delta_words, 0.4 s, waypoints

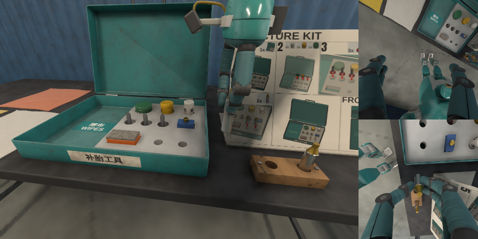R 89 98 244, 0 100 4, 13 -4 99, 10, tips 0 -15 145, 12 11 147, -12 13 147. L -331 -236 189, 0 100 0, 95 0 30, 126, tips 0 75 145, 12 -74 147, -12 -74 147. Base. Head -17 29. Camera 248, 0 48 88, 100 0 0

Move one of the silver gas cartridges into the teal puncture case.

R left 125 down 11 away 39 tipaway 1 tipright 1 close 10t500504498i500497499m500495498 L right 0 B500500500
